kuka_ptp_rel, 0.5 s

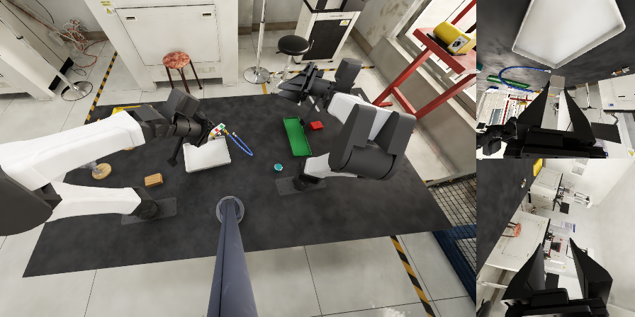R joints -27 -20 141 -15 9 48, 342 -249 230, 59 81 -4, -34 30 89, 50. L joints 52 -17 125 33 92 -7, 261 60 118, 41 -47 -78, 82 56 11, 21. Camera -98 -11 625, 45 -8 -89, -18 -98 0

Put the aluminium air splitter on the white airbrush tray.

L: PTP_REL {A1 -3.52, A2 -6.15, A3 18.03, A4 -8.07, A5 -4.36, A6 -5.31}
L: GRIP(11.5)
